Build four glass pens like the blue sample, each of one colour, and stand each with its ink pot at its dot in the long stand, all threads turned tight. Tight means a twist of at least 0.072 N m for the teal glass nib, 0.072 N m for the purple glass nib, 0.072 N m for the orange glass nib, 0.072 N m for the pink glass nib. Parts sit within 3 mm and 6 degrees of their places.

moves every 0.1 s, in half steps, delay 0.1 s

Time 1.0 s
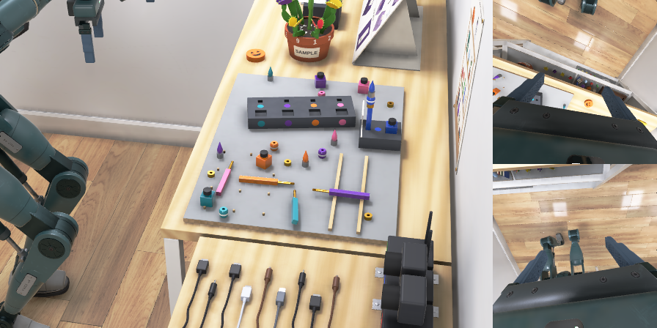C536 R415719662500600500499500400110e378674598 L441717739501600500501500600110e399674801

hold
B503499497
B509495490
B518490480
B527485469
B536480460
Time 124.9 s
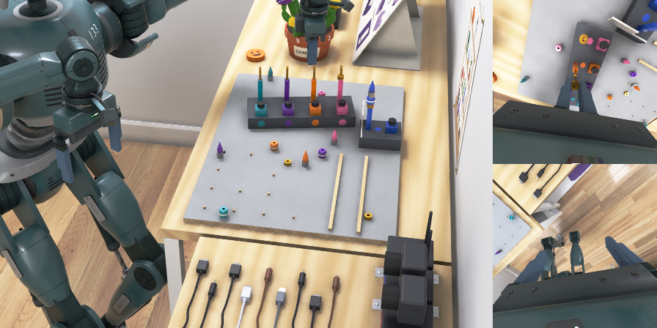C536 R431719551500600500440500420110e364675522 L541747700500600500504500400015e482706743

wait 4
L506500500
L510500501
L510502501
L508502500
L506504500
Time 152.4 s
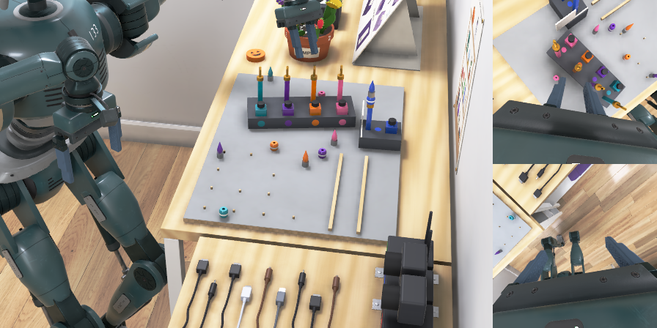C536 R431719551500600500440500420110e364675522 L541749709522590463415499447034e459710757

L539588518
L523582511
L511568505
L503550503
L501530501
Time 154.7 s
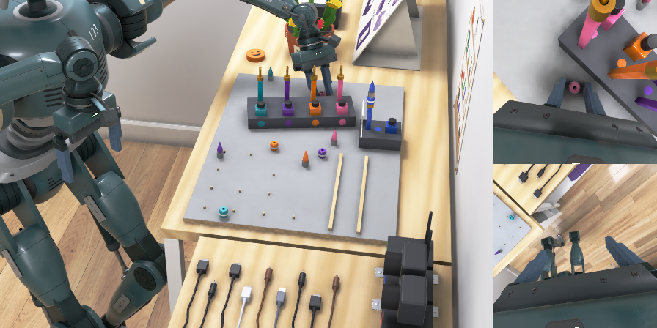C536 R431719552500600500440500420110e364675522 L551781714524590463416500447034e469709752

hold
hold
hold
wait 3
L500480500500498500500e492504503
L501458499500494500500e485506507
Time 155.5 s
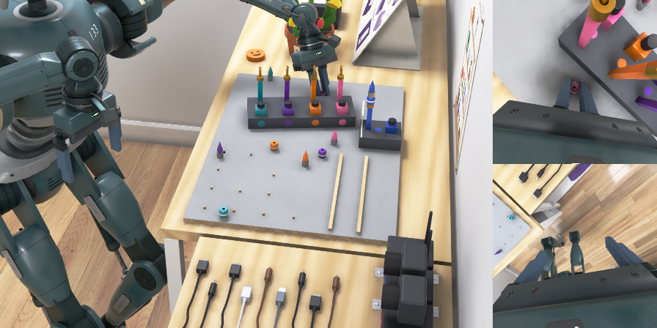C536 R431719551500600500440500420110e364675522 L551781714524590463415500447017e469709752

L503436497500482500500e482504510
L506418494500468500500
L511410488500462500500
L515410478500462500500
L522418466501462501500
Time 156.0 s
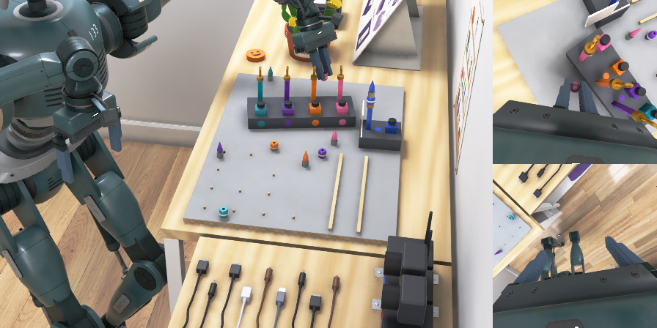C536 R431719552500600500440500420110e364675522 L553761712532590470431500428017e465709754

L526428456501464501500
L524446457500470500500
L518466467499480499500
L511484480499488499500
L505498491500494500500
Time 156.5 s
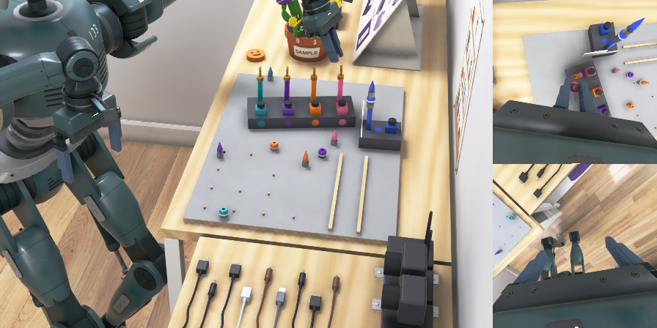C536 R431719551500600500440500420110e364675522 L558746703538590479451500413017e472708751

hold
hold
hold
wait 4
L506500497
L513500493
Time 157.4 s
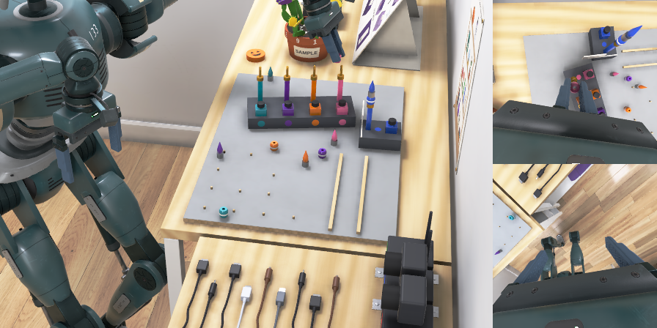C536 R431719552500600500440500420110e364675522 L559746702539590480453500412017e473707750

L514502491
L513502493
L508504497
L503508500
L499520499
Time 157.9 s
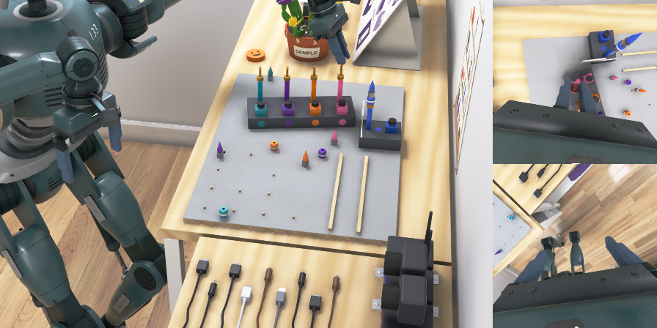C536 R431719551500600500440500420110e364675522 L562747700539590480453500412017e475707748

L497530500
L500524500
hold
L500500500
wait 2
L500504500
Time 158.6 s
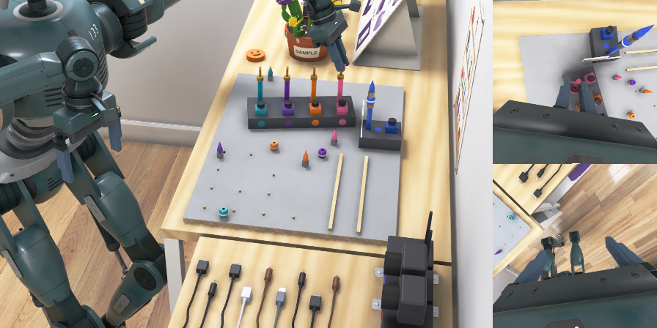C536 R431719551500600500440500420110e364675522 L562751700539590480453500412017e475707748

L500508500
L500514500
L500518500
L499514501
L499510501
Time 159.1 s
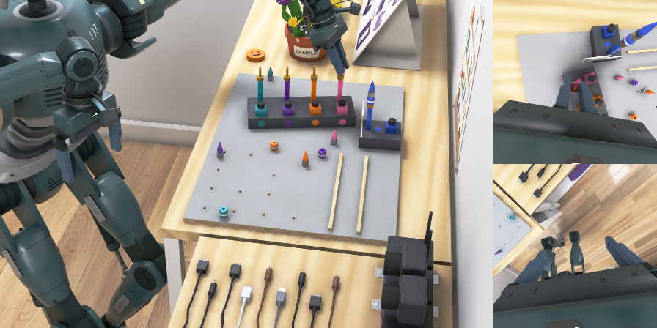C536 R431719551500600500440500420110e364675522 L562754700539590480453500412017e475707748

hold
hold
hold
L500502500500500500515
hold
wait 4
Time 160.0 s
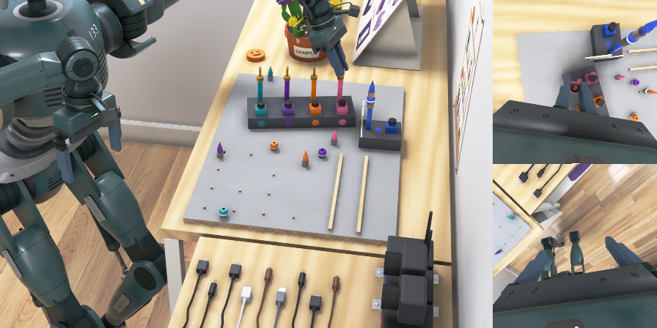C536 R431719551500600500440500420110e364675522 L562755700539590480453500412017e475707749

hold
hold
hold
hold
L500480500
L499462499500500500503
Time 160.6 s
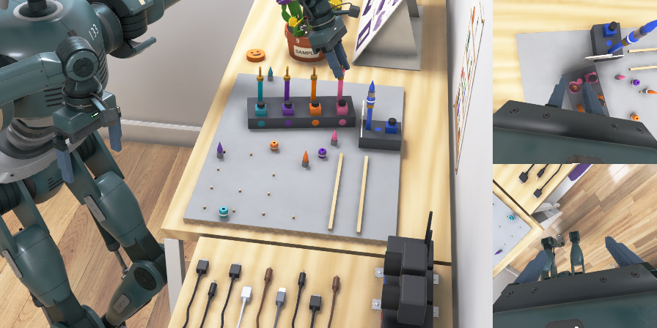C536 R431719551500600500440500420110e364675522 L562755700539590480453500412032e475707749

L491454489500498503500
L478458476502494504500
L458482457503492506500
L442510439503490506500
L435534432503490506500
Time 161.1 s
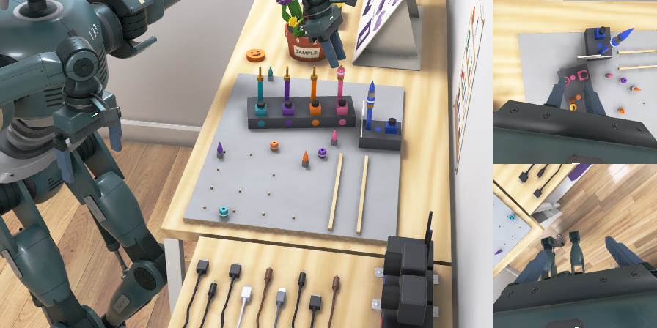C536 R431719552500600500440500420110e364675522 L557746695537591482457500410035e475707748

L435546432503490506500
L432552432502488507500
L432552432502488507500
L433550434502488507500
L435550432502490507500
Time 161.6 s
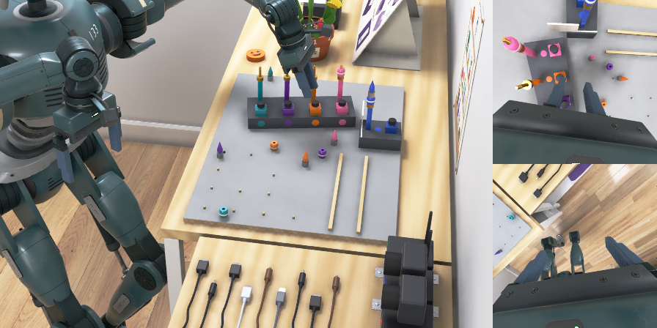C536 R431719552500600500440500420110e364675522 L539758677534593488466500406035e478707746

L435550432502490507500
Re499500499 L435550435502488507500e544502457
L448544447502490504500
L464536460500494503500
L475530477502496504500
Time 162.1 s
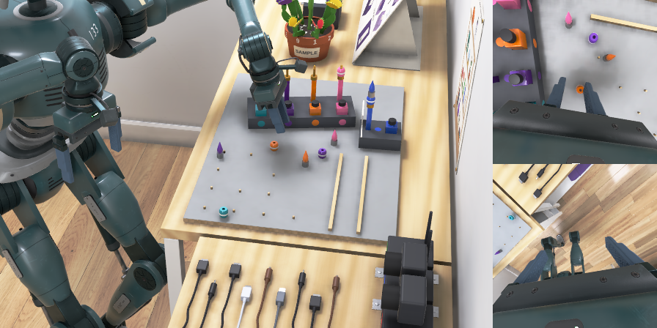C536 R431719551500600500440500420110e364675522 L521772658530595493476500403035e491709734

L490514490
hold
hold
hold
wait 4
L501508501
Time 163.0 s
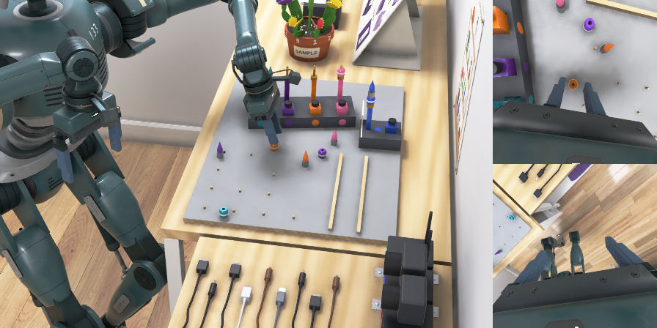C536 R431719551500600500440500420110e364675522 L519775656529596494477500403035e492709733

L501516501500498500500
L501526501
L500530500
L500526500
L500516500
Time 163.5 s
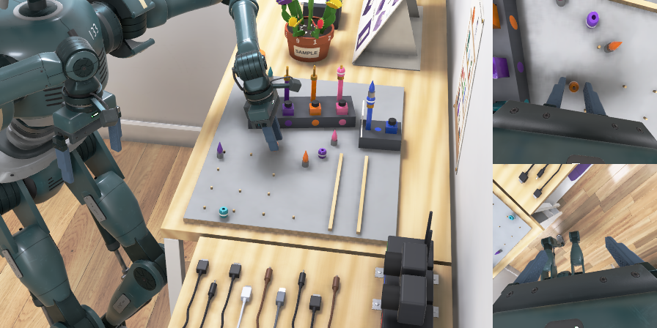C536 R431719551500600500440500420110e364675522 L519780656529596494478500402035e492710732

hold
hold
L500500500497500500465
hold
L500500500500500500500
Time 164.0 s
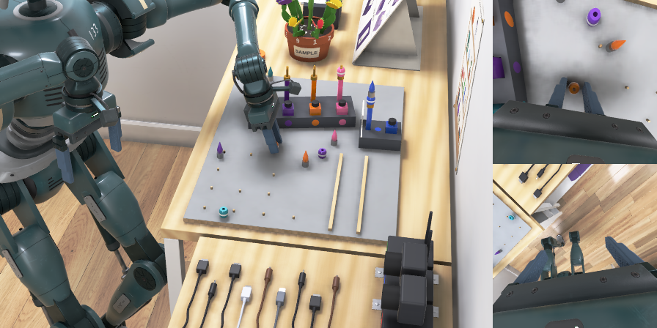C536 R431719551500600500440500420110e364675522 L519782656529596493478499402026e492711732

hold
hold
hold
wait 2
L501484501
L503466506
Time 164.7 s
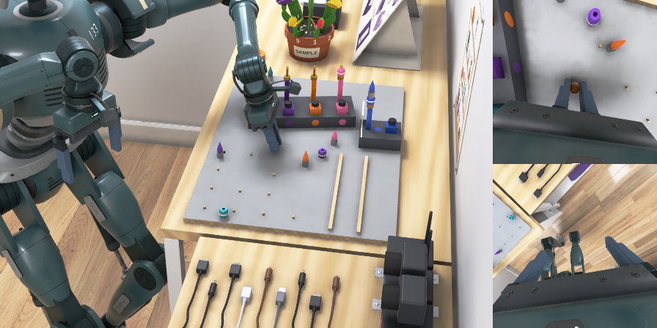C536 R431719551500600500440500420110e364675522 L519782656529596493478500402018e492711732

L513448527
L525440549
L534434566
L538436576
L541438578
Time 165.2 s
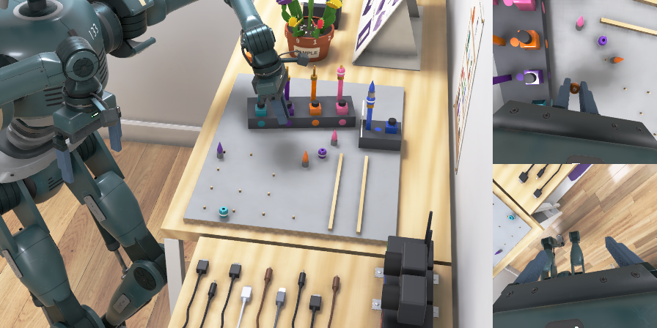C536 R431719552500600500440500420110e364675522 L525766667529596493478499402018e485708741

L543436580
L543436580
L541438578
L541442578e476506516
L541450575e485508510
